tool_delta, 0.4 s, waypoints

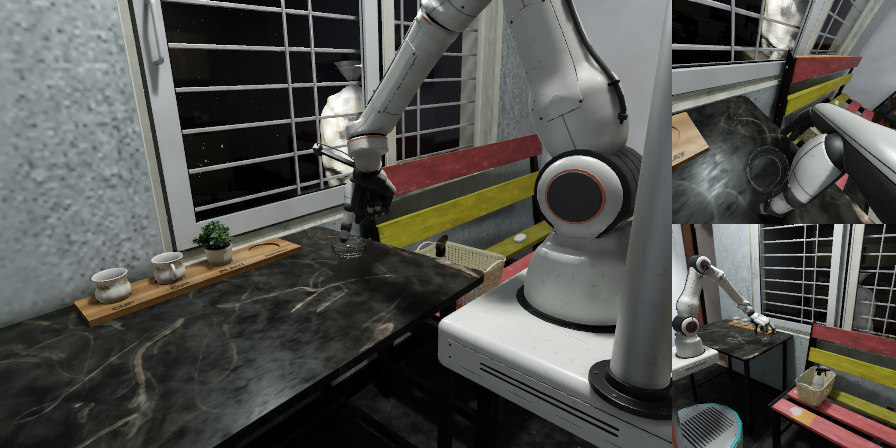R 29 338 1066, -24 97 10, 37 0 93, 120, tips 21 -5 177, 34 137 178, 9 137 178, -14 57 94, -31 55 84. Base. Camera 716, -2 29 96, 100 6 0

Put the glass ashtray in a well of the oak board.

R503500543500499501499t500501500i500499500m500499500r500500499l500500500 B500500500
